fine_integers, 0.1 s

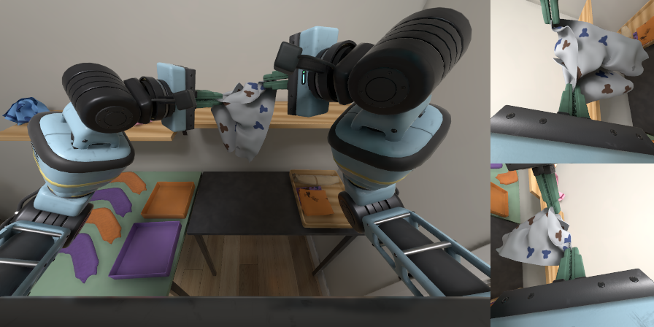R 464 -50 584, 82 51 -28, 28 9 96, 2. L 493 69 538, 73 -63 -26, -19 18 -97, 3. Base. Head 0 42. Camera 109 0 680, 74 0 -67, 0 -100 0
46445,-5045,58362,11179,18436,14366,188,49334,6896,53770,-8888,19620,-14996,326,0,0,0,9,7328

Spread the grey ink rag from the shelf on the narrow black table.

46861,-5235,59121,10860,19051,13654,339,49438,7106,52955,-8770,19569,-15156,430,-3,-6,1,8,7325
